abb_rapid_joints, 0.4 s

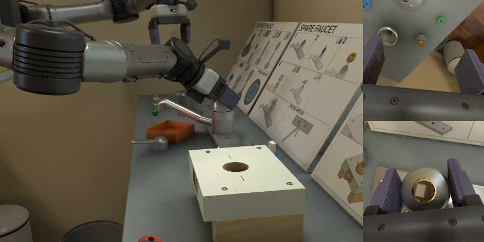R joints 77 46 -88 102 -141 48 55, 648 -191 96, 74 24 -63, 32 -95 1, 58. L joints 94 26 -81 94 -85 97 6, 537 73 227, 3 -6 -100, -89 -45 0, 94. Torso joints 375. Camera 465 -1090 294, 8 96 -26, 99 -9 -4
T_ROB_R: MoveAbsJ [76.9,46.5,-88.1,102.2,-140.7,47.7,55.2], vmax, fine, tool0;
T_ROB_R: g_MoveTo 58.1;
T_ROB_L: MoveAbsJ [94.5,26.0,-80.8,94.3,-85.4,96.8,5.8], vmax, fine, tool0;
T_ROB_L: g_MoveTo 94.0;
Set_torso [375.4];

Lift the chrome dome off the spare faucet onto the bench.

T_ROB_R: MoveAbsJ [78.1,46.7,-87.6,102.8,-139.0,48.7,54.3], vmax, fine, tool0;
T_ROB_R: g_MoveTo 47.9;
T_ROB_L: MoveAbsJ [94.5,26.0,-80.8,94.3,-85.4,96.8,5.7], vmax, fine, tool0;
